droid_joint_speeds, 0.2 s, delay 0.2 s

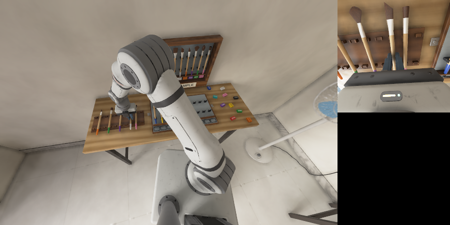R joints -55 36 105 1 39 41, 358 436 19, -1 0 -100, 24 -97 0, 9. Torso joints 448. Base. Camera -6 156 655, 55 4 -83, 8 -100 0

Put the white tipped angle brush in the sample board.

[0.21, -0.31, 0.25, 0.04, 0.03, -0.25, 1.00, 0.000, 0.000, 0.000, 0.00]
